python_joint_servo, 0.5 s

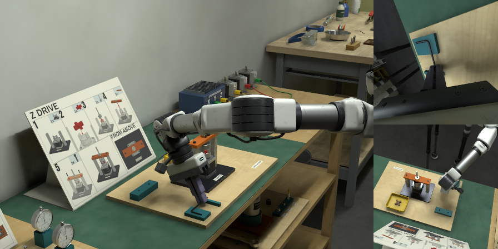R joints -53 99 113 87 65 93 -118, 682 127 33, -48 -1 -88, 88 0 -48, 3. Torso joints 635. Base. Camera 24 1317 761, 48 -81 -35, -86 -51 0
arm.servo_j([-0.930, 1.724, 1.965, 1.521, 1.138, 1.626, -2.056])
arm.gripper.move(0.003)
torso.move(0.635)
base.move(0.000, 0.000, 0.000)

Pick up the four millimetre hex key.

arm.servo_j([-0.948, 1.781, 1.922, 1.559, 1.106, 1.648, -2.066])
arm.gripper.move(0.000)
